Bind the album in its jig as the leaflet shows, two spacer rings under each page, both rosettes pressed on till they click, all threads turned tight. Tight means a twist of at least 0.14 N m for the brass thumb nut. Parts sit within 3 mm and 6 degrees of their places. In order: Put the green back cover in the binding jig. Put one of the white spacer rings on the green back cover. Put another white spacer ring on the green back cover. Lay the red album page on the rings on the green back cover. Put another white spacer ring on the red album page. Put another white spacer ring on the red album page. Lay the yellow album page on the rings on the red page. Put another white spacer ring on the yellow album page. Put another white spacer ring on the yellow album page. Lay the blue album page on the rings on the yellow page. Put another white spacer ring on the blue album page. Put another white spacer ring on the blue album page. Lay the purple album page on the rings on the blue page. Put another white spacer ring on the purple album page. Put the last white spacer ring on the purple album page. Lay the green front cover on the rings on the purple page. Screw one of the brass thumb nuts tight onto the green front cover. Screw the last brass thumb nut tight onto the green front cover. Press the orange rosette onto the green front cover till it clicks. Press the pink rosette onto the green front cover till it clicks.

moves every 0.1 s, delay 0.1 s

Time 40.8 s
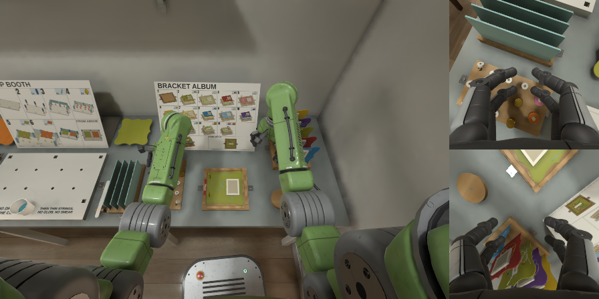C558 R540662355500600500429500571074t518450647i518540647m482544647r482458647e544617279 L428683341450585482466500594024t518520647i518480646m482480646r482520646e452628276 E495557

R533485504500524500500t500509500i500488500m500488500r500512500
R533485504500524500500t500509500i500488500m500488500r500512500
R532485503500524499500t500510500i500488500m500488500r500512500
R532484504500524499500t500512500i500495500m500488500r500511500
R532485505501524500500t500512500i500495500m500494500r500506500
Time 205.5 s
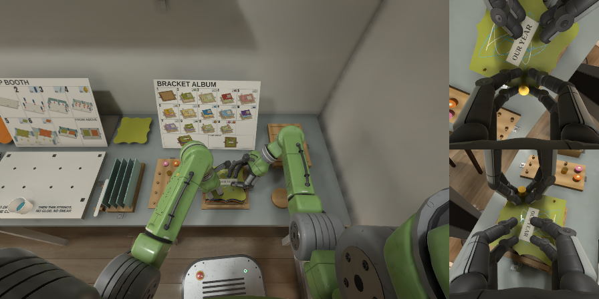C557 R508678329433571477466499594020t519482647i518518647m482518646r482482646e547618268 L487680321513599505534500406007t518513645i518490644m482483646r482516646e451622246 E495557

L498500493499559500500m500518493
Rr500493503 L497499493499559500500t500499500i500501500m500512496r500489496
L496499493500559500500t500506503i500492504m500502500r500498500
L494499495500558500500t500506502i500492503
L493500496500558500500t500504502i500495502m500504499r500497499
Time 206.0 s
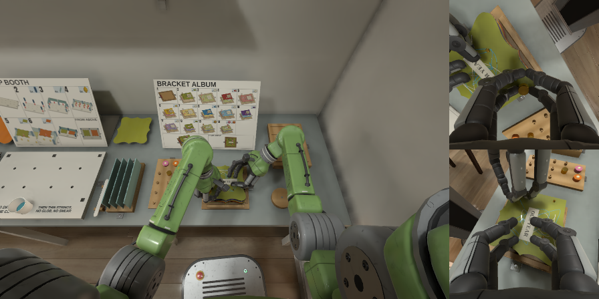C557 R508678329433571477466499594020t519482647i518518647m482518647r482482647e547618268 L486680316510599491431500428000t518509644i518494643m482483646r482516646e452624250 E495557

L493500497500559500500t500496498i500506497m500511496r500489496
L493500498500559501500t500490495i500514493m500518492r500483492
L493500500500559501500t500491496i500513494m500519492r500483493
L493500502499558500500t500496498i500507497m500517493r500484493
L493500503500558500500t500503502i500496502m500507498r500494498
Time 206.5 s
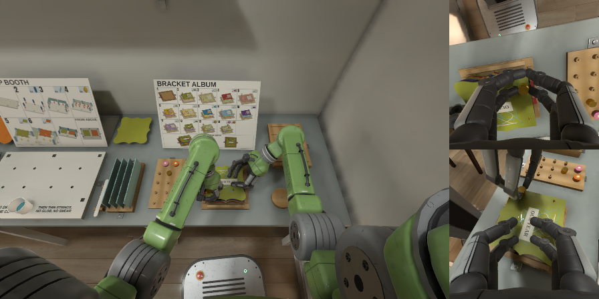C557 R508678329433571476466499594020t519482647i518518647m482518647r482482647e547618268 L482680315496599487405500530000t518508643i518496642m482484646r482515645e454626253 E495557

L494500504500559500500t500506502i500492503m500502499r500499499
L495499505500559501500t500505502r500498500
L497500506500559501500t500499500i500499500m500508497r500493498
L499500507501559500500t500493497i500510496m500515494r500485494
L500500508500558499500t500491496i500514494m500518493r500482492
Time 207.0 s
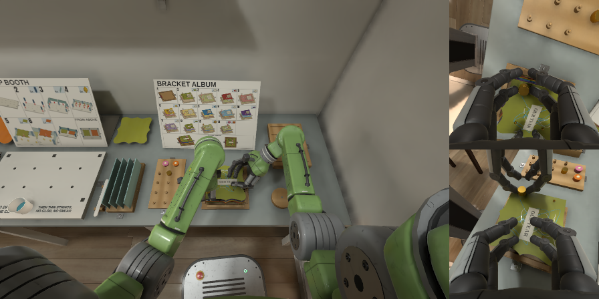C557 R508678329433571477466499594020t519482647i518518647m482518647r482482647e547618268 L479680318486599497484500599007t518513645i518490644m482483646r482517646e455633252 E495557

Rr500492502 L502500507500558500500t500496498i500507497m500514495r500486494
L504499506501558500500t500505501i500494501m500505498r500495498
L503499504501542500500t500512503i500484504m500496501r500504501
L501499501500518500500t500513503i500483504m500494501r500506501
Lm500494501r500507501
